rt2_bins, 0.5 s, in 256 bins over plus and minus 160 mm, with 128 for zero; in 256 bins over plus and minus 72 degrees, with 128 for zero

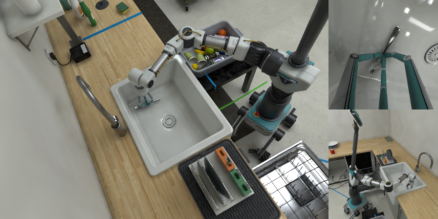R 646 -604 2, 5 4 -100, 47 88 6, 1, tips 0 -11 198, 4 4 199, -2 3 199. Base. Camera 950 82 1285, -24 -39 -89, -67 73 -14

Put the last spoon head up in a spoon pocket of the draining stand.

0 128 129 137 128 128 128 195 128 127 128 128 128 128 128 128 128 128 128 128
